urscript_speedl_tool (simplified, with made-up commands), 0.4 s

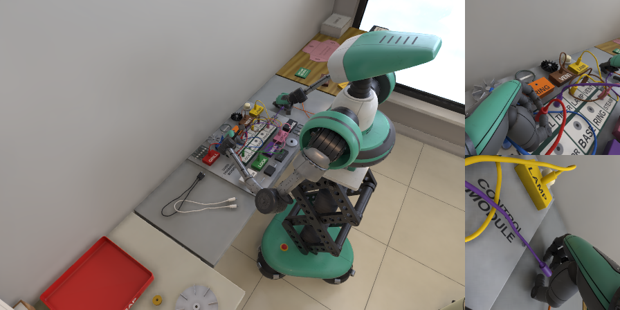R 296 1123 1361, 21 91 35, -85 -1 53, 14, tips 17 27 106, 17 67 107, 6 44 74, -10 40 66, -22 39 59. L 52 1074 1059, 61 70 36, 52 -2 -85, 2, tips 19 -35 106, 18 -58 109, 7 -46 63, -10 -43 56, -22 -42 51. Base. Camera 1942, 0 75 67, 100 0 0

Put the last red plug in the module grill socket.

right: speedl(in_tool([0.000, 0.000, 0.000, 0.00, 0.00, 0.00]), a=5)
right: rq_move(219)
right: set_thumb([0.000, 0.000, 0.000])
right: set_index([0.000, 0.000, 0.000])
right: set_middle([0.000, 0.000, 0.000])
right: set_ring([0.000, 0.000, 0.000])
right: set_little([0.000, 0.000, 0.000])
left: speedl(in_tool([-0.008, -0.001, -0.008, 0.00, 0.00, 0.00]), a=5)
left: rq_move(255)
left: set_thumb([-0.001, -0.008, -0.006])
left: set_index([0.001, 0.007, -0.005])
left: set_middle([0.000, 0.000, 0.000])
left: set_ring([0.000, 0.000, 0.000])
left: set_little([0.000, 0.000, 0.000])
set_base([0.000, 0.000, 0.000])
